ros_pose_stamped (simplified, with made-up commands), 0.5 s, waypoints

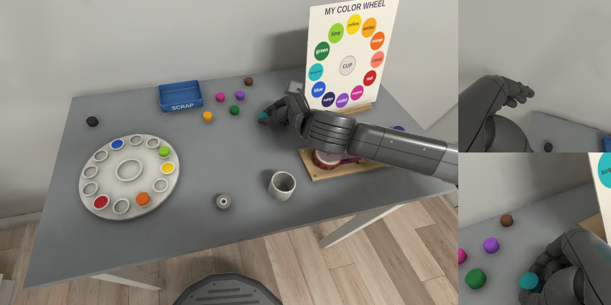R 566 -135 17, 36 61 -70, 86 -50 0, 10, tips 16 29 125, 15 65 126, 6 43 74, -10 40 66, -21 39 60. L 456 375 298, 45 -55 -70, -77 -64 0, 96, tips 15 12 123, 21 -106 124, 4 -106 125, -13 -107 122, -28 -104 102. Base. Camera 151 -4 454, 57 -5 -82, -7 -100 1
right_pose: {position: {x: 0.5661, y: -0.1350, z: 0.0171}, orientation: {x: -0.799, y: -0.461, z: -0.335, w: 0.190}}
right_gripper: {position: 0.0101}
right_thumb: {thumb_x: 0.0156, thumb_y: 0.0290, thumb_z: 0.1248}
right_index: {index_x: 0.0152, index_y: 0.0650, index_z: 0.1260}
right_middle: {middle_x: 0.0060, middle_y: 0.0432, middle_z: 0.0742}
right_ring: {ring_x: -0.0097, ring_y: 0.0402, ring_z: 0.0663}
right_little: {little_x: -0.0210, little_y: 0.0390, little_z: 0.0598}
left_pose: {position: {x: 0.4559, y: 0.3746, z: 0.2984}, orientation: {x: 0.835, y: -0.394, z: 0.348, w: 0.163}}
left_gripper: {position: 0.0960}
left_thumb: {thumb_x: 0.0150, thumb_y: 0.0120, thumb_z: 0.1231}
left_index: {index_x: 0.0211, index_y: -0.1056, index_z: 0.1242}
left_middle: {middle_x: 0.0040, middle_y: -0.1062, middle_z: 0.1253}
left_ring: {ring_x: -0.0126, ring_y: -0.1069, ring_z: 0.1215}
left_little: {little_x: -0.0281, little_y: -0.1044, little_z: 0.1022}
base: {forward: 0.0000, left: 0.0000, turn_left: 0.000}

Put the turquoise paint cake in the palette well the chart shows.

right_pose: {position: {x: 0.5660, y: -0.1350, z: 0.0171}, orientation: {x: -0.800, y: -0.461, z: -0.335, w: 0.190}}
right_gripper: {position: 0.0000}
right_thumb: {thumb_x: 0.0165, thumb_y: 0.0419, thumb_z: 0.1206}
right_index: {index_x: 0.0173, index_y: 0.0499, index_z: 0.1210}
right_middle: {middle_x: 0.0060, middle_y: 0.0433, middle_z: 0.0703}
right_ring: {ring_x: -0.0097, ring_y: 0.0402, ring_z: 0.0624}
right_little: {little_x: -0.0201, little_y: 0.0390, little_z: 0.0557}
left_pose: {position: {x: 0.4558, y: 0.3746, z: 0.2986}, orientation: {x: 0.835, y: -0.394, z: 0.348, w: 0.163}}
